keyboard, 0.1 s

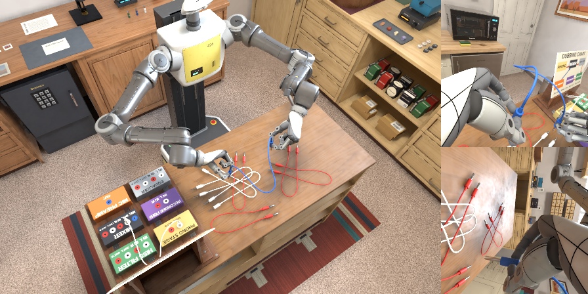R 59 1090 599, 67 58 -45, 55 0 83, 1, tips 18 39 121, 19 63 124, 7 49 68, -11 46 60. L 216 982 673, -70 69 -17, -24 0 97, 0, tips 18 -40 123, 18 -64 124, 7 -49 67, -11 -47 60. Base. Camera 1288, 1 83 55, 100 -2 0

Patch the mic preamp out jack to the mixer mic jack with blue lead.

R> x1
